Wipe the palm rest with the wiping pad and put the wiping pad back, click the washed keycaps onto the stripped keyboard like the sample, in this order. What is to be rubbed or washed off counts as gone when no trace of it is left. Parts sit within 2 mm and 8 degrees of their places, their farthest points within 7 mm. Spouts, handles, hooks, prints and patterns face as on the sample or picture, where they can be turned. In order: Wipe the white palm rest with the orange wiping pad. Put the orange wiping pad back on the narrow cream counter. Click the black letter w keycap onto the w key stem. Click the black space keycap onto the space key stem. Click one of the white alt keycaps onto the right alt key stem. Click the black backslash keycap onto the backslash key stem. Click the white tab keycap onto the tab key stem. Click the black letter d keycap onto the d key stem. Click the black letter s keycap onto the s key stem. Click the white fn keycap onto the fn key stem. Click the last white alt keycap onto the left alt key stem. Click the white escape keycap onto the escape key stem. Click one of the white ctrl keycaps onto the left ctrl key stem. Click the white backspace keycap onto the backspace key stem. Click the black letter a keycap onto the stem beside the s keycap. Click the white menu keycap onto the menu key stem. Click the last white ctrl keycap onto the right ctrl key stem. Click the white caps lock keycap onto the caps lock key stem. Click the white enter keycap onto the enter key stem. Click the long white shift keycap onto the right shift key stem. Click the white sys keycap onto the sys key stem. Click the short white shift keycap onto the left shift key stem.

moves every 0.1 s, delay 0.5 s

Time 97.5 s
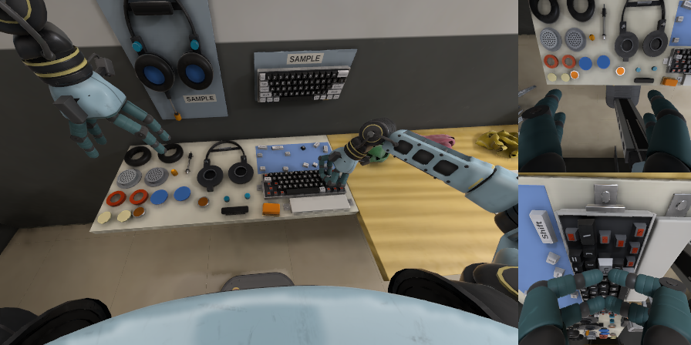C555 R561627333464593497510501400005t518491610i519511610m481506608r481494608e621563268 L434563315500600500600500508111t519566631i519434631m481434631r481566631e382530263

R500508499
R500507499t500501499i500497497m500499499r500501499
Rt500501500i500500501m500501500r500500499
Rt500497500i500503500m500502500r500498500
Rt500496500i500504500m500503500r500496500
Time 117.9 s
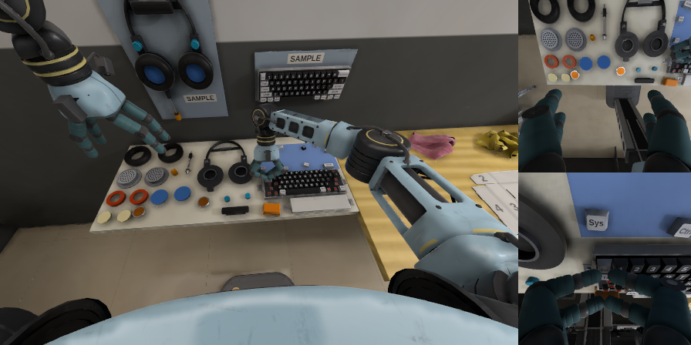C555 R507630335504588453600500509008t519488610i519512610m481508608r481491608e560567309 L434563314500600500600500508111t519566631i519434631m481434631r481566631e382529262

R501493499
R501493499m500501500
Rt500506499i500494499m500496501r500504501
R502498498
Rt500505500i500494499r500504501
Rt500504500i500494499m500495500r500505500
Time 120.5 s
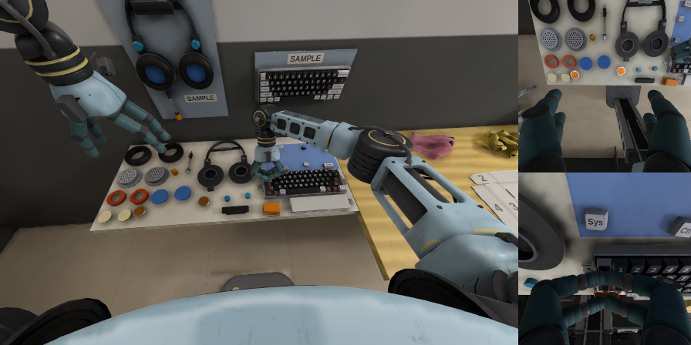C555 R508630335503589455600500507000t519494608i519507608m481506608r481494609e562567309 L434563315500600500600500508111t519566631i519434631m481434631r481566631e383529263

R484500543504561498500
R485500546504563497500
R486500547504563497500
R488500545503559497500
R491502541503553497500
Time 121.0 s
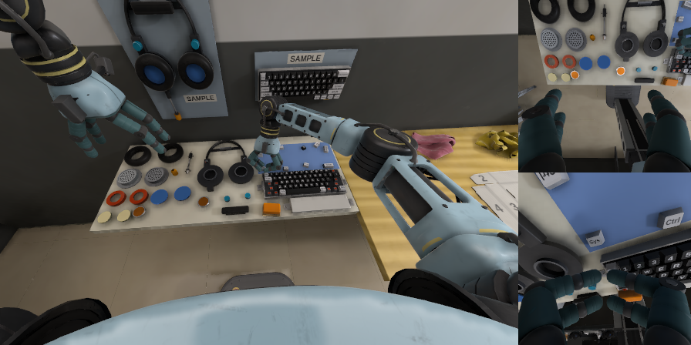C555 R503627344484590459593500463007t519488609i519511609m481511609r481489609e562566309 L434563314500600500600500508111t519566631i519434631m481434631r481566631e382529262

R494506531502540498500
R497510520502526499500
R499510510
R500508503501506500500
R500505500
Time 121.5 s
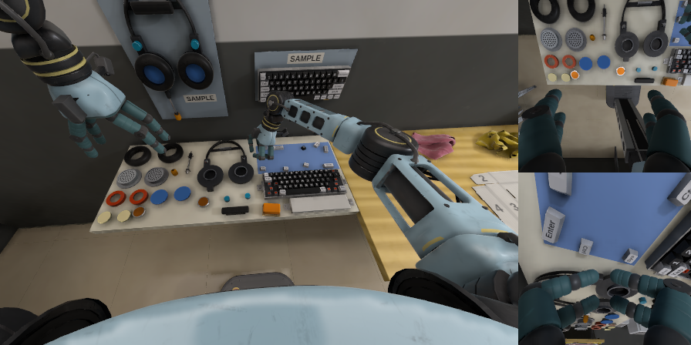C555 R497628364464593489527499404012t519486609i519514609m481514609r481486609e561566309 L434563314500600500600500508111t519566631i519434631m481434631r481566631e382529262

hold
hold
hold
hold
R502504498
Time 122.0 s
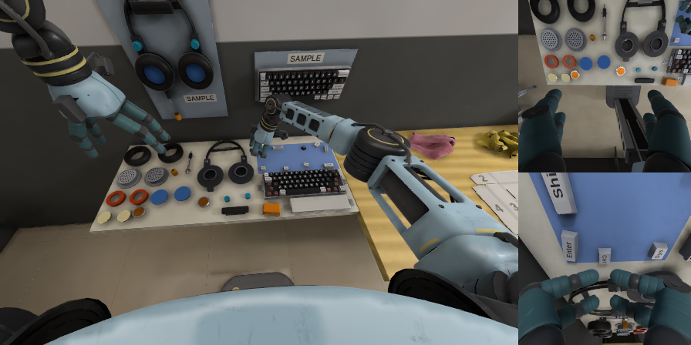C555 R495631370464593498504500400012t519486609i519514609m481514609r481486609e559567309 L434563314500600500600500508111t519566631i519434631m481434631r481566631e382529262

R503509498501500499500
R503512498
R502512498
R501509499
hold
hold
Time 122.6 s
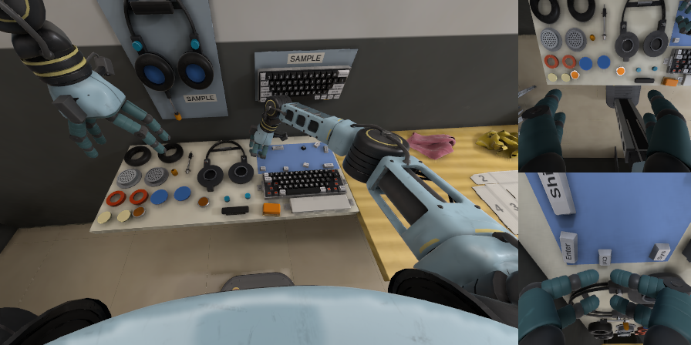C555 R495632370464593499504500400012t519486609i519514609m481514609r481486609e559567309 L434563314500600500600500508111t519566631i519434631m481434631r481566631e382529262

Rt500505500i500495500m500495500r500505500
hold
Rt500505500i500495500
Rt500499500i500501500m500495500r500505500
Rt500500499i500500499m500495500r500505500
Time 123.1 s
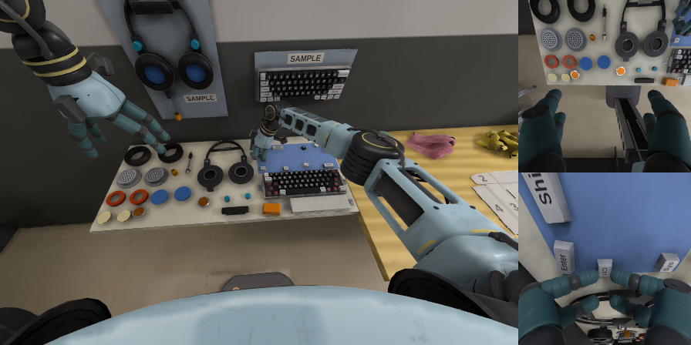C555 R496636370465594499504500400012t519486609i519514609m481514609r481486609e558569308 L434563314500600500600500508111t519566631i519434631m481434631r481566631e382529262

Rm500495500r500505500
R501499498t500502499i500498499m500500499r500500499
Rt500503499i500496498m500498498r500502498
Rt500502499i500497499m500499498r500501498
R501497499
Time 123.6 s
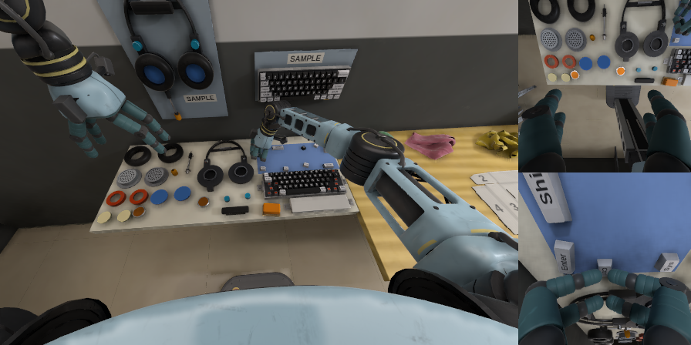C555 R496636370465594499504501400006t519489609i519511609m481507609r481492609e558569308 L434563314500600500600500508111t519566631i519434631m481434631r481566631e382529262

R501494499
R501489499
R501487498i500496498
R501489498
Rt500502499
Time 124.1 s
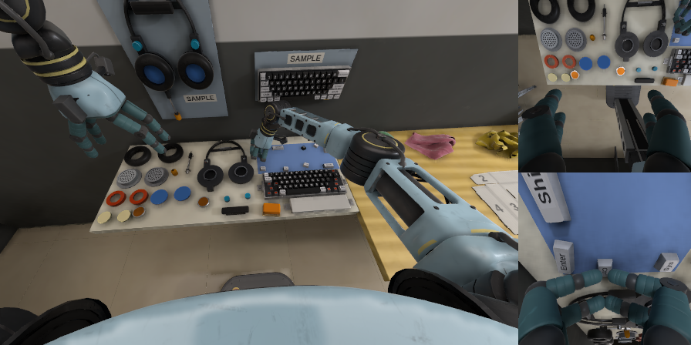C555 R496636370465594499504501400005t519490609i519511609m481507608r481493608e558569308 L434563314500600500600500508111t519566631i519434631m481434631r481566631e382529262

hold
Ri500496497
hold
hold
R502498497500497500500
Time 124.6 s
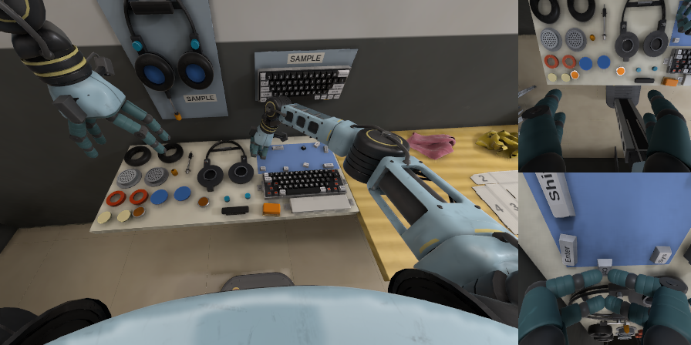C555 R496632370465594499504501400005t519490609i519511610m481507608r481493608e559567309 L434563314500600500600500508111t519566631i519434631m481434631r481566631e382529262

R502497494499493500500m500498499r500502499
R503495486499482500500t500503498
R504494477499469500500
R507492468500456501500
R510490463500447501500i500495497
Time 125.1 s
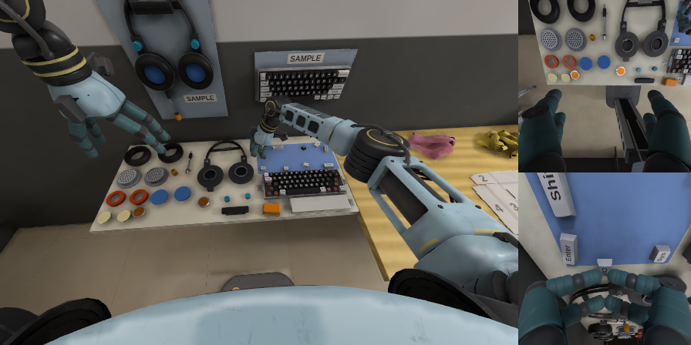C555 R496632370465594499505501400005t519490609i519511609m481507608r481493608e559567309 L434563314500600500600500508111t519566631i519434631m481434631r481566631e382529262

R512488460500443501500m500498498r500502498
R513488460499440500500
R515492461499439500500
R515495462499439500500
R516498463499439500500
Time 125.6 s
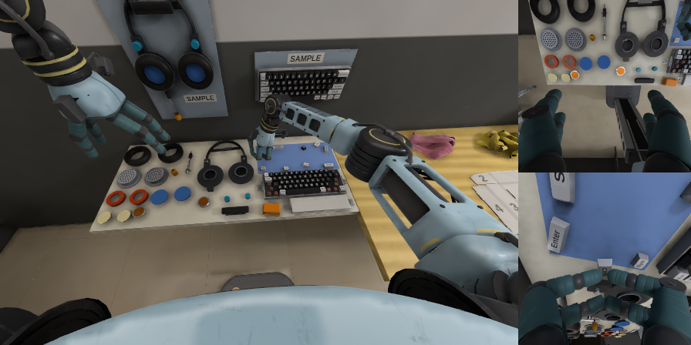C555 R497630362468594486540500408005t519490609i519511609m481506608r481493608e560567309 L434563314500600500600500508111t519566631i519434631m481434631r481566631e382529262

R517498465499439500500
R517499467499439499500
R517499469499439499500
R516500471499439499500
R516500473499439500500
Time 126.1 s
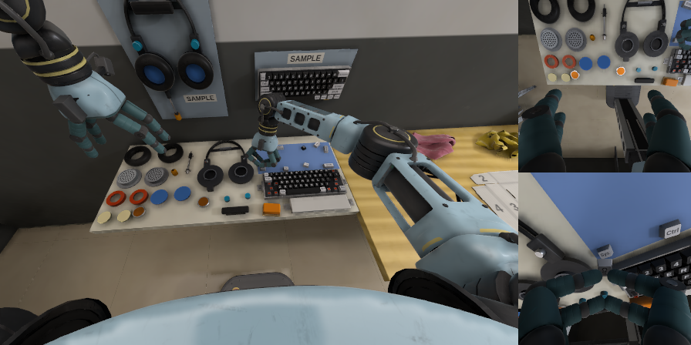C555 R503627346488594467595501468005t519490609i519511609m481506608r481493608e561565309 L434563314500600500600500508111t519566631i519434631m481434631r481566631e382529262

R514499474499439500500
R513499475499439500500
R511500477500440500500
R510500479500444500500
R507501482499453499500
